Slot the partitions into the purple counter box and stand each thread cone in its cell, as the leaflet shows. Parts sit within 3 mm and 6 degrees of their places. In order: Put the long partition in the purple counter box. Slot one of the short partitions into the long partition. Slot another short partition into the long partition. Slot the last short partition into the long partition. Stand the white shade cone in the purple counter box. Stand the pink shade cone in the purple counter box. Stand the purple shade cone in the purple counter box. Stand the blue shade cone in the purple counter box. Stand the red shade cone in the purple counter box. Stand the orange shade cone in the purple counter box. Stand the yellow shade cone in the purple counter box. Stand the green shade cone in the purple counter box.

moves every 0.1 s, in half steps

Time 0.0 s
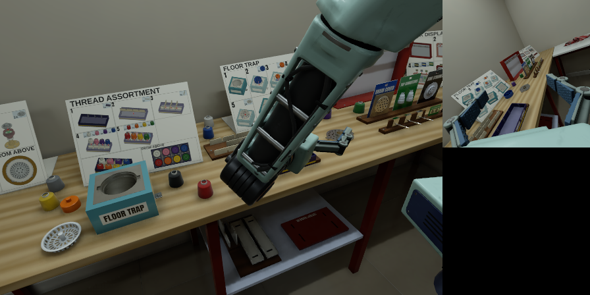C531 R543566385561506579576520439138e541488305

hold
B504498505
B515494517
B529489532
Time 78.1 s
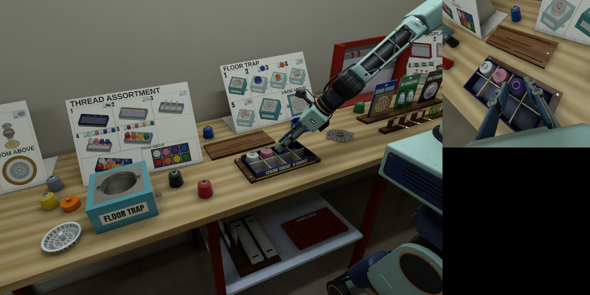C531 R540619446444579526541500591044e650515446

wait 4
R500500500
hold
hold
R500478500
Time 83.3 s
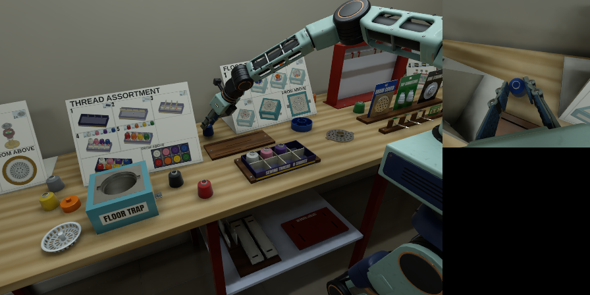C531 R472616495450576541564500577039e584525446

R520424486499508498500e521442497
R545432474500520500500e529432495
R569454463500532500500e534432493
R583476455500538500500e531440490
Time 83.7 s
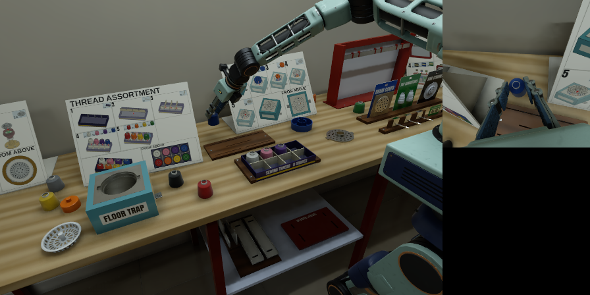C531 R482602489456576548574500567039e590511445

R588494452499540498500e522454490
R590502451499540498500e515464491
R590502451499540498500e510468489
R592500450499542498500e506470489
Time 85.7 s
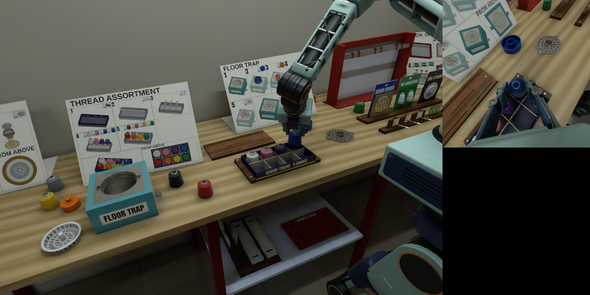C531 R551609450522577560594500467039e594499441

hold
R500514500
R497528499
R497536499
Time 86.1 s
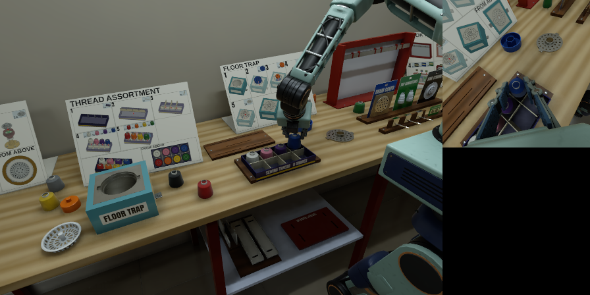C531 R551613450522577561594500467039e592501442

R500538500
R500532500e492528511
R500522500
R500512500
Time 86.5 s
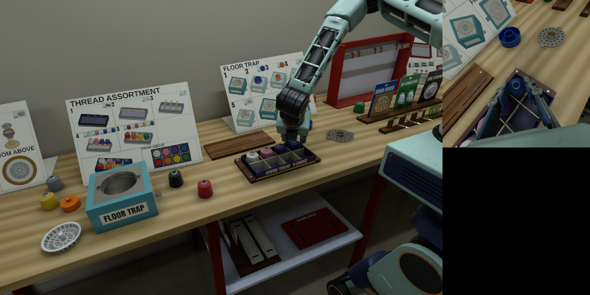C531 R551619450522577561594500467039e590506443

hold
hold
R500502500498500501511
hold
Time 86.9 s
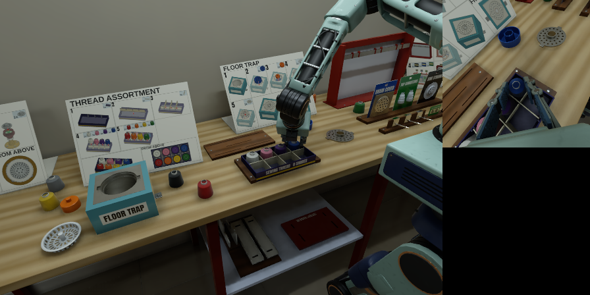C531 R551620450522576561594500467042e590507443

R500500500
hold
hold
hold
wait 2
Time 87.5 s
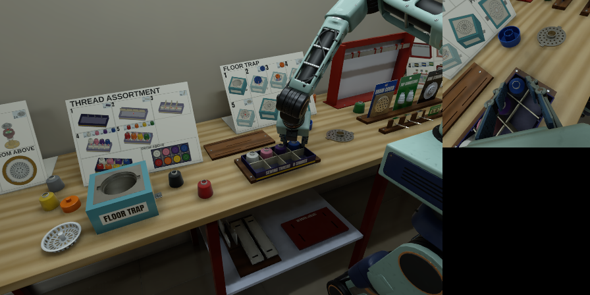C531 R551619450521577560594500467050e590506443

R500476500
R496452497500498500500
R482438486500490500500e512456483
R462438476499478498518e504458480
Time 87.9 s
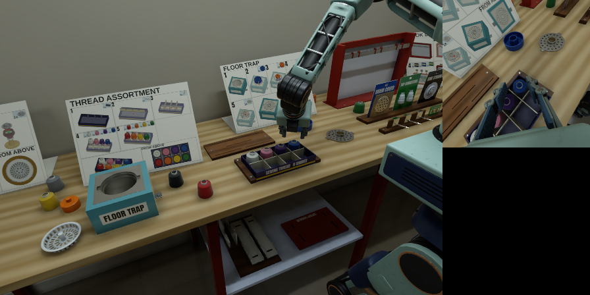C531 R548609448518577561596500472050e592500441

R439460460499464498500e484474481
R422488446500454500500e466492483
R413500441500450500500e459502484
R412500440499450498500e462502485
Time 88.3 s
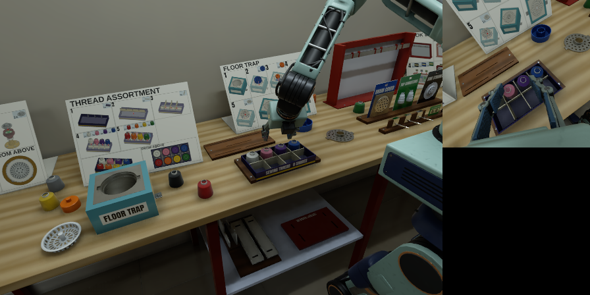C531 R531606437497577564600499506068e586496437

R414500439497448499500e466502485
R415500441498448501500e472502487
R415500441498448501500e477504489
R412500440498448501500e480504490
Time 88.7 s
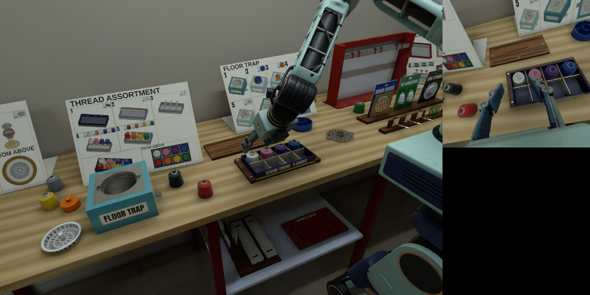C531 R512606424474578557590498543068e579497434

R412500440498448501500e481504491
R415500441498450501500e482508495
R415500441498448501500
R415500441496448502500
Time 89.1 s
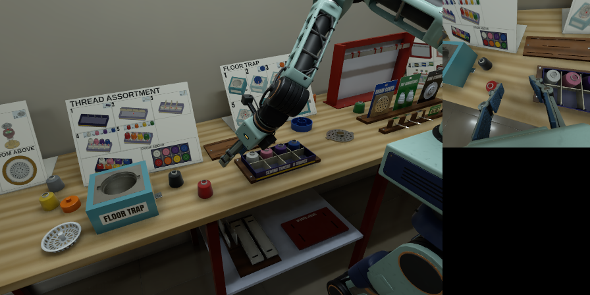C531 R493606411455578543567498574068e574498432

R420498442496452502500e487510495
R425500449498456501500e487514500
R442512465498466501500
R460524481498480501500
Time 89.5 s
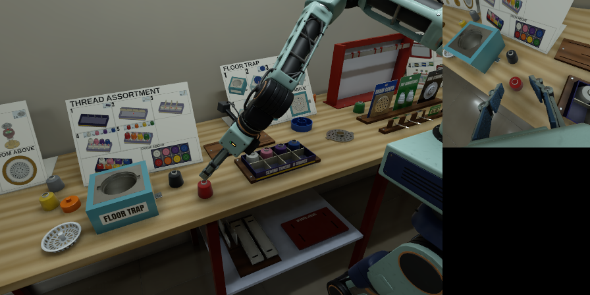C531 R479608401445579527544499590068e571501431

R478524495498490501500
R491518500
R497508504
hold
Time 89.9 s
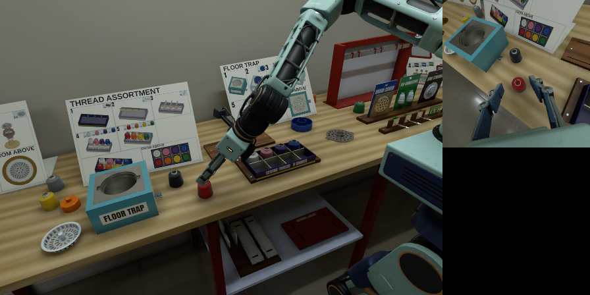C531 R477611401444579525541499591068e569504431

hold
hold
R495514504
R490528507
R488538508499502503500
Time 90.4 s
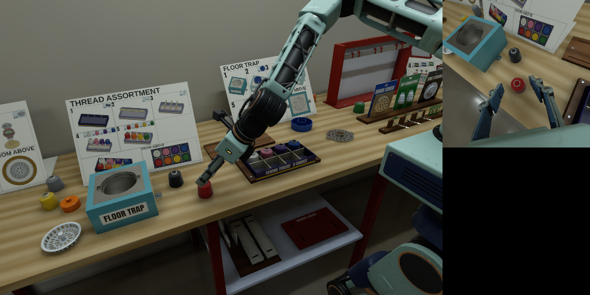C531 R476614402444579525541500591068e568506431

R487538506e488538508
R491530504e492532506
R493522503e495520504
R496510502
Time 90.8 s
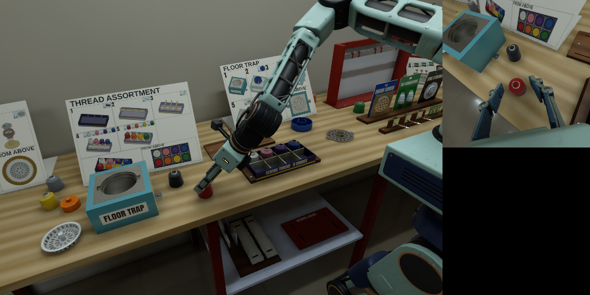C531 R474620403444578526542500591068e565513432

hold
hold
R500500500500500500462
hold
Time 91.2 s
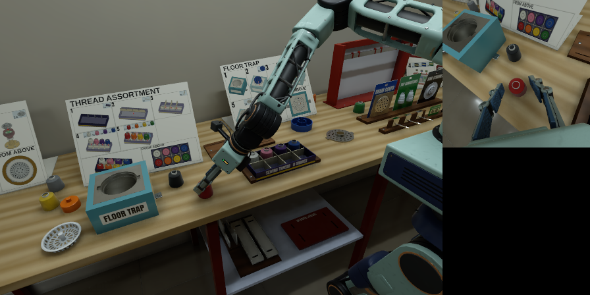C531 R473621403444578526542500591066e565513432

hold
hold
hold
hold
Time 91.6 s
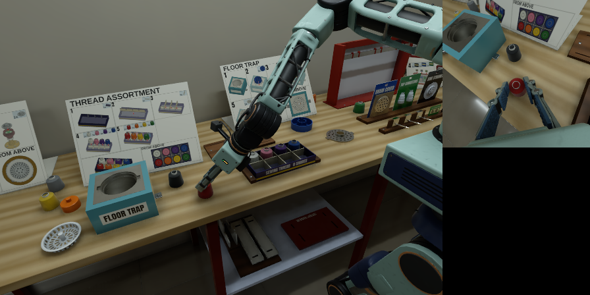C531 R473621403444578526542500591039e565513432

hold
hold
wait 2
R500478500
R501452502
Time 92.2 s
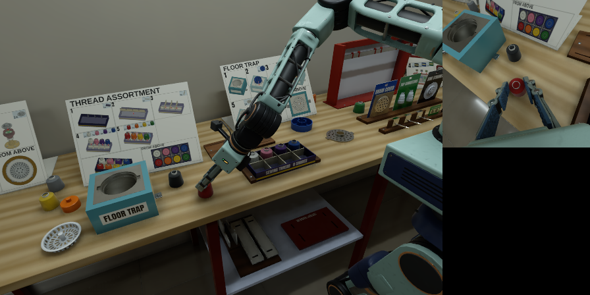C531 R473619403443578526542500591039e566512432

R506428504499502498500e523442492
R516418506500506500500e532436492
R547434520500520500500e537440494
R578462534500536500500e535458499
